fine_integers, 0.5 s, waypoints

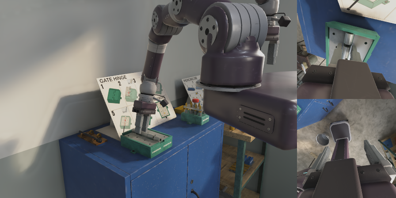R 291 -158 344, 1 0 -100, 1 -100 0, 94. L 512 228 62, -12 24 -96, 42 -87 -27, 27. Base. Camera -306 512 418, 90 -35 -25, -37 -93 -2
29142,-15816,34378,31410,145,98,9400,51219,22805,6184,-28035,-6470,854,2675,0,0,0

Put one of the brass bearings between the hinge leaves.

29105,-15831,34394,31405,145,101,9400,47917,22376,20119,-28117,-6482,834,2700,-1,2,0
